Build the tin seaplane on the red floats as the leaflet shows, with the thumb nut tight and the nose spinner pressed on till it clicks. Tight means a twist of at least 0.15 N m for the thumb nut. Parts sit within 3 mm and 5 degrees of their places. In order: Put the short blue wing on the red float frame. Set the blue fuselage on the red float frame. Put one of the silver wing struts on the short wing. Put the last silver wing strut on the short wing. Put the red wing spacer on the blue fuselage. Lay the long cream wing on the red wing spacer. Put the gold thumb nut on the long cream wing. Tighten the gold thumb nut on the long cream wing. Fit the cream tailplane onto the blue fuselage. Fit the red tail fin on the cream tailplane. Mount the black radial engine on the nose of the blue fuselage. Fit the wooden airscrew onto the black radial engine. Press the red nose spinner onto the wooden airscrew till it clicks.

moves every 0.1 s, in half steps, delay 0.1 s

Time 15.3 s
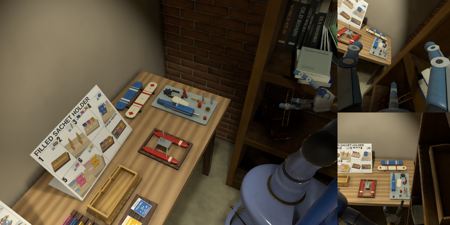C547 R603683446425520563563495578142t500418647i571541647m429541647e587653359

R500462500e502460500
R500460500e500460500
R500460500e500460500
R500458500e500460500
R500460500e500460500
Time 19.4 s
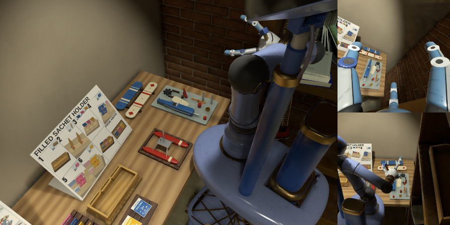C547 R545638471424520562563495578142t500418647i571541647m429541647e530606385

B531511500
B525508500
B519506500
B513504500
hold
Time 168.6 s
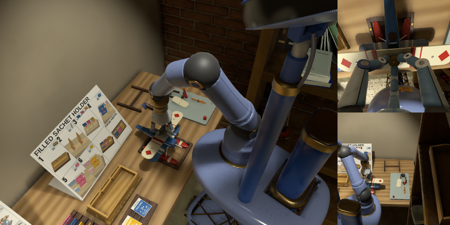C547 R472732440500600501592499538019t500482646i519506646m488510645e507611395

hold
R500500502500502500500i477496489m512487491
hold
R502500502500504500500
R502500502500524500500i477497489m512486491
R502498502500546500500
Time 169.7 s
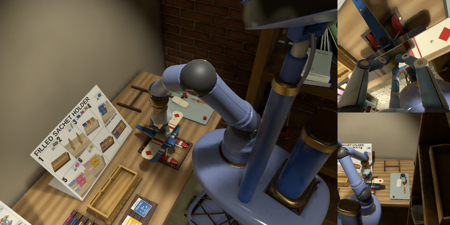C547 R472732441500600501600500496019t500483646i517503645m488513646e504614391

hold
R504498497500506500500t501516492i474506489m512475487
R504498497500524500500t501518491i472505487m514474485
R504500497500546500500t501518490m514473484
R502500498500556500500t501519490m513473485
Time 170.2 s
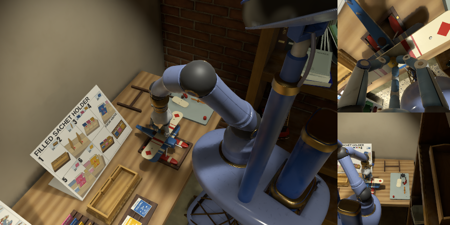C547 R472732441500600501599500483018t500481646i512511645m489511645e504614390

R500498502502552498500t501520490i486490491m510474487
R503500504500532498500t501518491i499484496m509489493
R504502499500512500500t500514494i502488500m515501494
Rt500514493
Rt500494503i515499511m498511507
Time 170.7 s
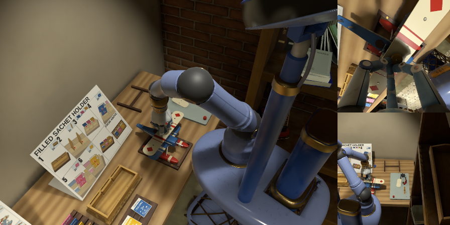C547 R472732440500600501589500454003t500488644i495507637m493495640e502617386

Rt500494502i519504510m491513506
Rt500489502i525507509m487515505
Rt500487501i531509507m488513502
Rt500487501i534509507m490510501
R503506506t500488501i535508508m490509502
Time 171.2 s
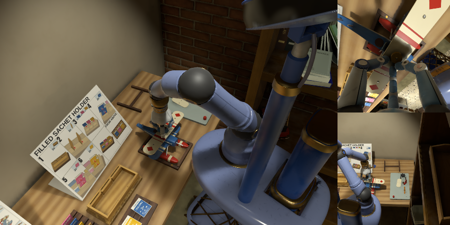C547 R472731440500600500589500454019t500478645i503512640m484508644e503616386

Rt500491502i535507508m491508503
Rt500500501i510499502m497502501
Rt500504500i493496500m501499500
Rt500505500i487495499
hold
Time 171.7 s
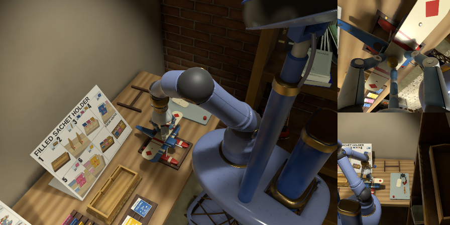C547 R473732441500600501589500454044t500472647i531516648m476514647e502617386

Ri494498499m501499500
R500498500
R500484500
R500470500
R500466500
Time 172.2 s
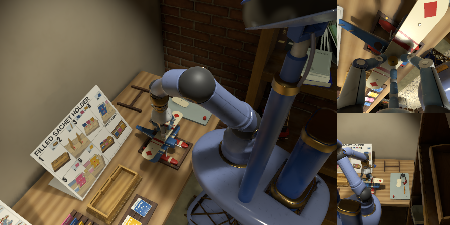C547 R472730440500600501589500454036t500474647i523513647m477513647e503616386

R500470500
R500484500
R500496500
hold
hold
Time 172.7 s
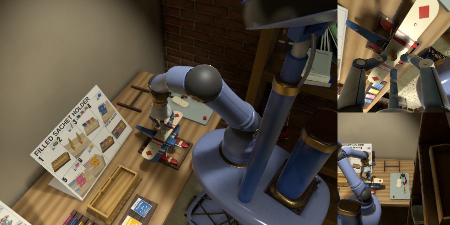C547 R472725440500600501589500454036t500474647i523513647m477513647e507614385

hold
Rt500492502i507504502m493504502
Rt500474505i522513505m478513505
Rt500456503i538522503m462522503
Rt500458498i540523498m461523498
Rt500471495i527516495m473516495
Rt500486495
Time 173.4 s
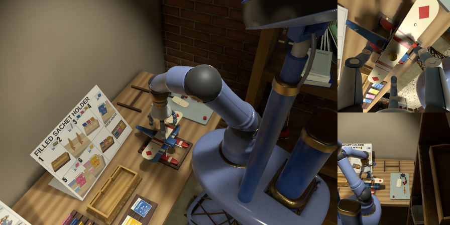C547 R472725440500600501589500454130t500427650i563536650m437536650e507614385

hold
Rt500498499i502501499
hold
R500500502500498500500t500506500i498499499m502499499
R503500508500490500500t500513500i493496499m507496499
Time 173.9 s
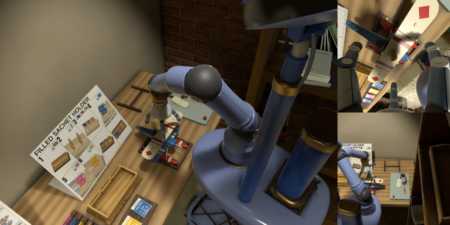C547 R472725440501600501589500454142t500418646i570541647m429541647e507614385

R506500517500480500500t500512500i490494500m509494500
R512502529498464500500t500509500i490494500m510494500
R516502540498450500500t500506500i490494500m510494500
R517504550500440500500t500505500i490494500m510495500
R520504554500434500500t500504500i490494500m510494500
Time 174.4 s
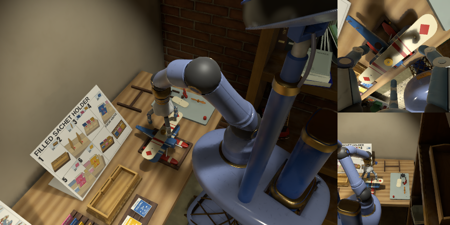C547 R475725447500600500598500480116t500434647i557533647m442533647e507612392

R520504556500432500500t500506500i490494500m510494500
R522504556498432500500t500507500i490494500m510494500
R522504556498434500500t500508500i490494500m510494500
R520502558500432500500t500508500i490494495m510494496
R520504556500432500500t500508500i490494491m510494492
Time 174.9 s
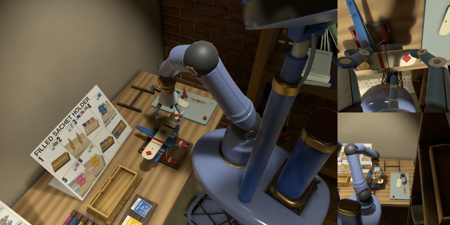C547 R481727462500600500590500543086t500443647i542524647m458524647e507610408

R520504554500432500500t500508500i495497494e498506543
R522504556500432500500t500510497i496498494m504498494
R520504556498432500500t500512492i497499496m503498495
R520504556498432500500t500512489
R522504556500432502500t500505499i496498497m505498497
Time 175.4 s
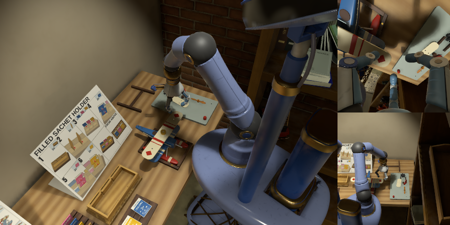C547 R486728478501600500544500590058t500459643i531518637m469518637e508612421

R522504556500432502500t500498501i500500499m500500499
R520504556500432500500t500501498
R520504556500432500500t500502497i499499500m501499500
R520504556500432502500t500504498i495497498m505497498
R522504556498432502500t500501497i501500500m499501500
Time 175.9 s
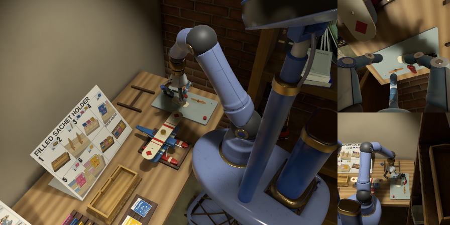C547 R492729494501600500480500598052t500465638i529517635m471516635e510614435

R520506556498434500500t500500498i502501501
R519512552500438500500
R517520546502442502500m499501501e506520540
R513542535500456502500
R509564521500474500500
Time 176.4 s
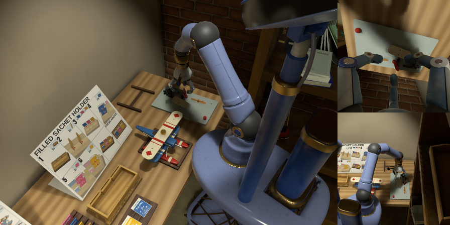C547 R498733510500600500424500565052t500466635i529517635m470517635e513621450

R505574509502488500500
R502574502
R500558498
R500538500
R500518500
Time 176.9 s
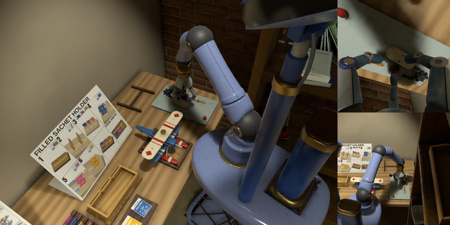C547 R499752512500600500419500558052t500466635i529517635m471517635e510630458

hold
hold
hold
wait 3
R500478500
R500460500
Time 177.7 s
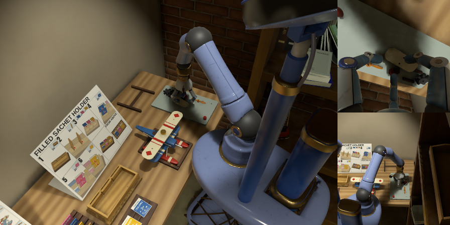C547 R499752512500600500419500558052t500466635i529517635m471517635e510630459

R502456498
R500460500
R500476502
R500492500
hold
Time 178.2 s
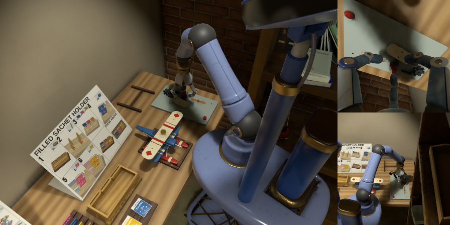C547 R499743512500600500419500558052t500466635i529517635m471517635e512624454

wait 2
Rt500494505i506503505m495503505
Rt500482510i518511511m482510511
Rt500465512i529517512m471517512
Rt500463506i533519506m467519506
Ri521512501m479512501
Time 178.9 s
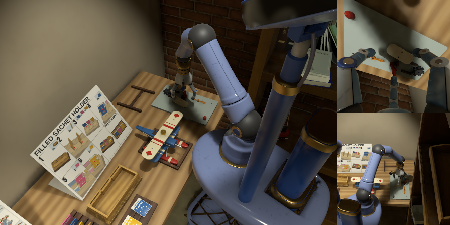C547 R499743512500600500419500558107t500438648i553530648m447531648e512624454

hold
Rt500496500i505503499m495503499
Rt500497499m496502499
Rt500497499
R500500500500498500500t500504500i498499500m502499500
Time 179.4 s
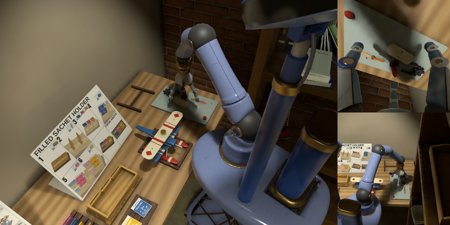C547 R499743512500600500419500558142t500419647i571541647m429541647e512624454

R500500502500496500500t500512500i493496500m507496500
R498500502500496500500t500512500i491495500m510494500
R497502505500492500500t500509499i491495499m509495499
R497504505500490500500t500505499i491495499m509495499
R497504506500488502500t500504500i491495500m509494500
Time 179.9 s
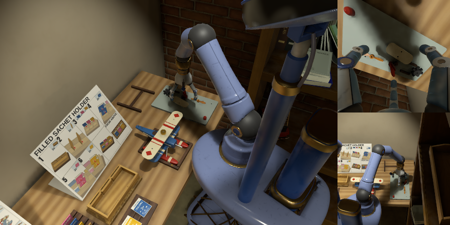C547 R498743512500600500416500554120t500433647i559534647m441534647e512625455

R495504507502484502500t500505500i490494500m510494500
R493506509502482502500t500506500i490494500m511494500
R491506511502480502500t500507500i490494500m510494500
R491506511502478500500t500508500i496498500m504498500
R491508511502476500500t500508500i496498500m504497500
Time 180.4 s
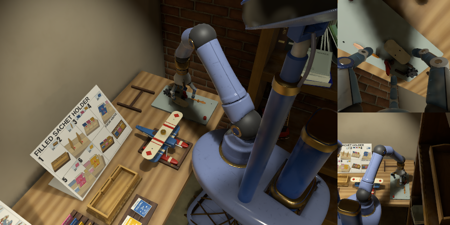C547 R496745515499600502408498539091t500442647i545526647m456526647e513626457

R489508512502474502500t500508500i496498500m503498500
R492508513502474502500t500497500i498499500m502499500
R491508511502478502500t500502500i492495499m508496499
R491506511502482500500i499499500m501500500
R495508509502486500500t500505500
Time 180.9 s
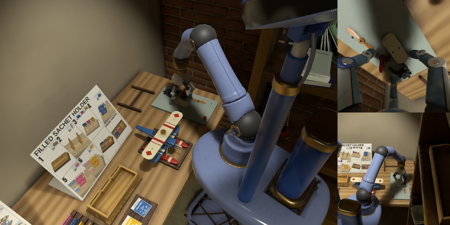C547 R494747518498600503401497517078t500448647i539522646m462522646e514629460

R499514504500490500500t500501500i501501500m499500500
R498514500t500503500i501501500m499500500
R498512500m499500500
R500510500
R502508500
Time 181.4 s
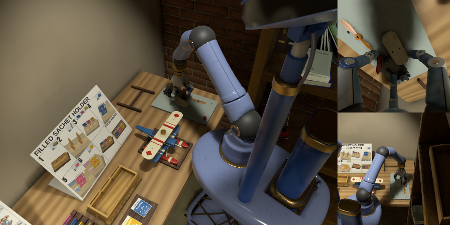C547 R493751519498600503401498511077t500453647i540523647m460523646e514631463

hold
hold
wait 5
R498516500502500502500
R496530501e489516508
R498534500
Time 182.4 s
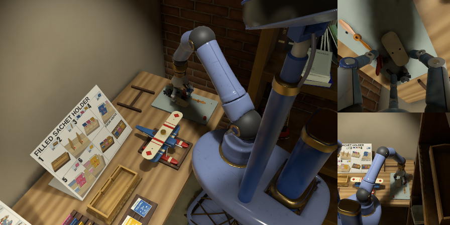C547 R493753519498600504401497511077t500453647i540523647m460523646e513632463

R500532500
R502518500
hold
hold
Rt500506500i495497500m505497500
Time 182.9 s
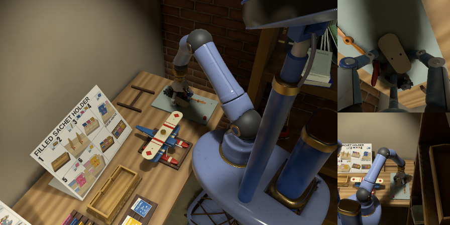C547 R493759519497600504401497511077t500453647i540524646m460523646e512636465

Rt500511500i491494500m510495500
Rt500512500i490494500m510494500
R500500500t500511500i490494500m510494500
Rt500506500i496497500m504498500
Rt500500499i501500500
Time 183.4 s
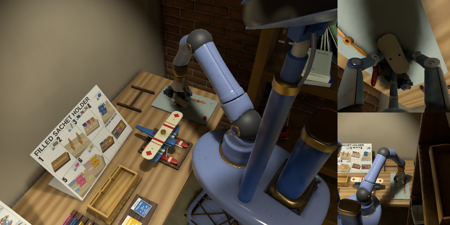C547 R493759519497600504401497511054t500467647i532519647m470517647e512636465

Rt500503499i494497499m504498499
Rt500507498i490494497m509496497
Ri489494497
hold
Ri490495498
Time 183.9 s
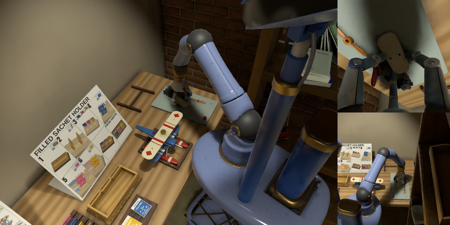C547 R493759519497600504401497511050t500470646i532518647m472515646e512636465

Rm508499498
hold
R500498500i490495497m508500498
R500492500
R500486500
R500482500t500503499
R500484500m507497498
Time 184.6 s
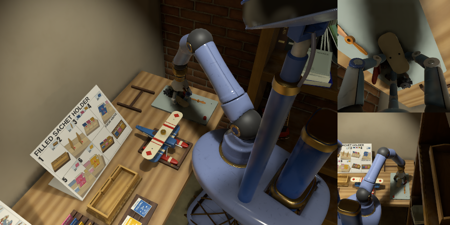C547 R493758519497600504401497511048t500472645i532518646m472515646e512635465

Rt500502499i491495498
Rm505498499
Rm505501499
Rt500503500i492497498m507498499
hold
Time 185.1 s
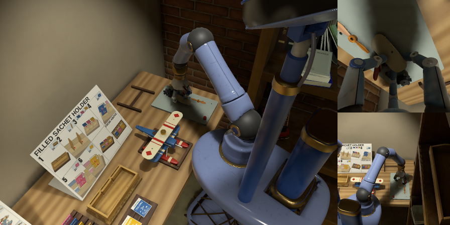C547 R493756519497600504401497511042t500474645i529514646m474513645e512634464

hold
Rm506499498
Rt500498500i495500499m504500498
R499500494t500497501i497501500m502501499
R496500482t500496501i498501500
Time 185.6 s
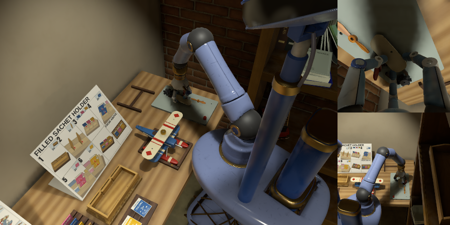C547 R493756519497600504401497511041t500475645i528514646m474513646e512634464

R492498473t500499500i495499499m505499499
R492498469t500503499i493498498m507498498
R494500469i493497498m507497498
R494502471t500503499i492497498m508497498
R495506477t500502500i493498498
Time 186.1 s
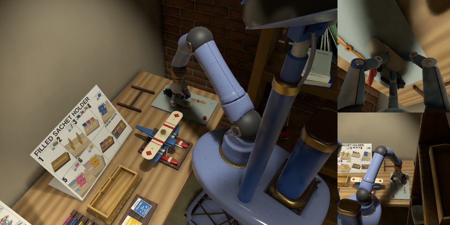C547 R491756512497600505401497511040t500476645i527513646m474513646e511631460

R496510486t500500501i494500499m506498499
R497514494t500499501i496501500m505498499
R500518498t500497501
R500514498t500496500i501501500m499501500
Rt500491501i506503501m493504501
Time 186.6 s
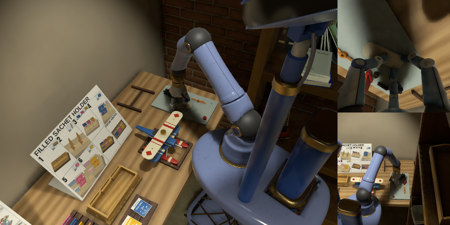C547 R490759509498600504401497511034t500476645i523513645m479512645e510632460

R500504500t500485502i511506501m487507501
Rt500484502i512507501m487508501
Rt500484502m491505501
Rt500486502
Rt500487502
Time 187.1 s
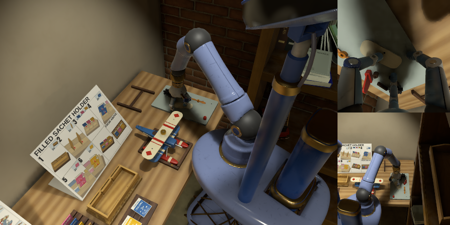C547 R490759509498600504401497511063t500463645i535520646m465520647e510632460

Rt500489502
Rt500490502
hold
hold
hold
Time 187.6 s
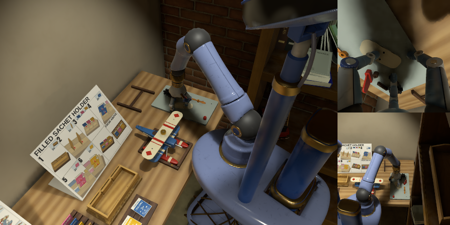C547 R490759509498600504401498511069t500456646i536521646m464521647e509632460

hold
Rt500496501
hold
Rt500498502
hold
Rt500499501
hold
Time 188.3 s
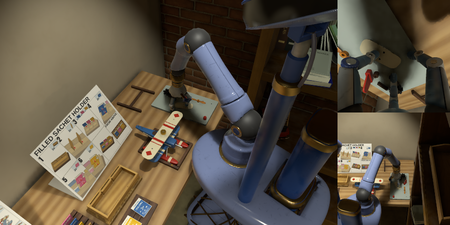C547 R490758509499600504401498511069t500455647i536521646m464521647e509632460

Rt500499500
Rt500500501
hold
Rt500501500
R500506500
R500502500t500501500
R497502496t500501500
R495502493t500502500
R492502489
R492502485t500502500
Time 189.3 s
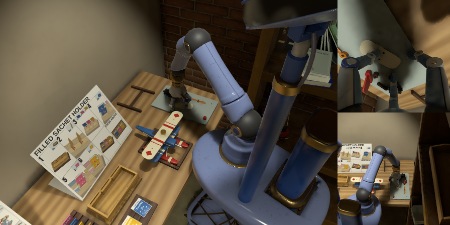C547 R490758508498600504401498511068t500456647i536521646m464521647e509631459

R494502487t500502500
R495502491t500502500
R495496495
R497486496
R500474498
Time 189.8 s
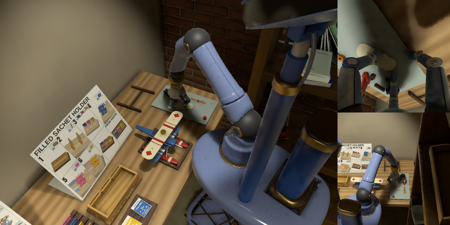C547 R488758505498600504401497511067t500459647i536521646m464521647e509630458

R500466500t500499500
R500464500
R500466502
R500480502
hold
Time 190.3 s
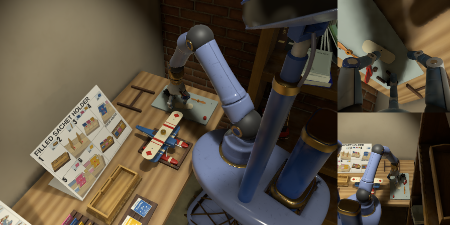C547 R488750505497600504401497511067t500458647i536521646m464521647e511625454

R500500500
hold
hold
Rt500495501i504503501m495503501
Rt500482503i515509503m485509503
Rt500471502i526515502m473515502
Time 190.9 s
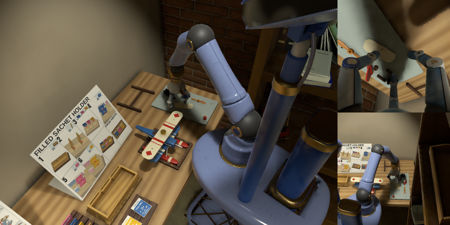C547 R488749505497600504401497511074t500455648i539523647m461522648e511625454

Rt500469499i529516499m471516499
Ri520511497m480512496
Rt500488497m490506497
Rt500494498
Rt500497499
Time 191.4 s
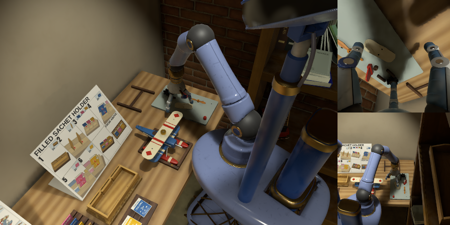C547 R488749505497600504401497511142t500419647i570540647m429541647e511625454

Rt500505500i498499500m502499500
R502500500t500514500i493496500m507496500
R504500501i490494500m510494500
R504500501t500509500i491495500m509495500
R506500501t500506500i491495500m509495500
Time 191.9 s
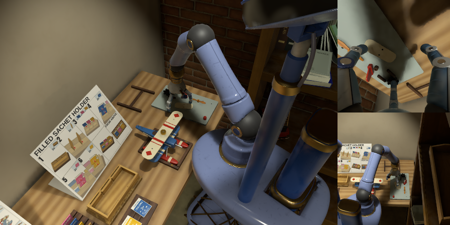C547 R489749505497600504401497511126t500430647i561535647m438536647e511625454

R508498501500502500500t500505500i491495500m509495500
R508498501t500505500i491495500m509495500
R510500501t500506500i491495500m509495500
R510500503498502498500t500507500i491495500m509495500
R512500502t500507500i490495500m509494500
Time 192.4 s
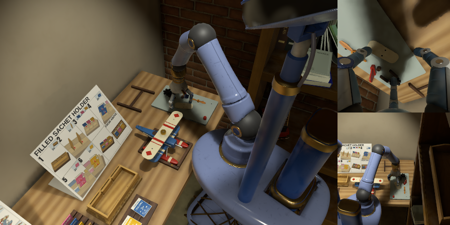C547 R491749505498600504401497512099t500440647i548528647m451528647e513624454

R512500502t500508499i490494498m510494499
R514500502500502500500t500508500i490494494m510494496
R516500502498502500500t500508500i490494490m510494491
R518500501498502498500t500508499i495497494m505497494
R518500501498502498500t500511493i496498494m504498494
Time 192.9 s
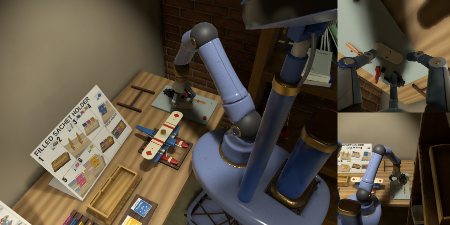C547 R495749506498600503401498514066t500452647i532518639m467519641e514624455

R519500503498504500500t500512490m503499496
R521500503t500508496i498499499m502499499
R519500503500502498500t500503501i495497497m506497497
R517498504498502498500t500499500i500500499m501500498
R516500502498502498500t500501495i501501500m499501500
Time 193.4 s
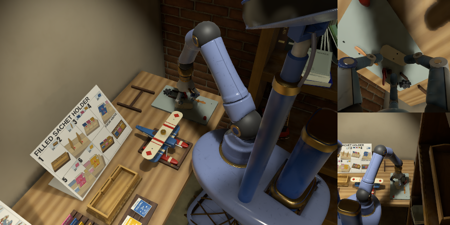C547 R501749507499600501401499517049t500465640i527516634m473516635e517624457

R514502502t500501498i499499500m501499499
R510504503500502500500t500499499i501501500m499500500
R508504501t500500499
R504506501e492506501
R502508500t500501498e490508501
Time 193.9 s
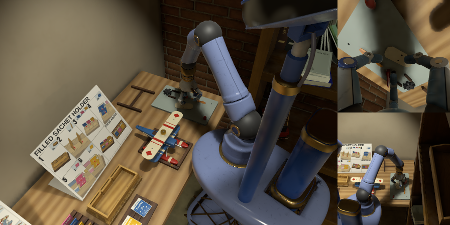C547 R504750507499600501402499518052t500465636i529517635m471517635e518624458

R500508500e496506503
R502508500
R500506500
R500506500
R500504500
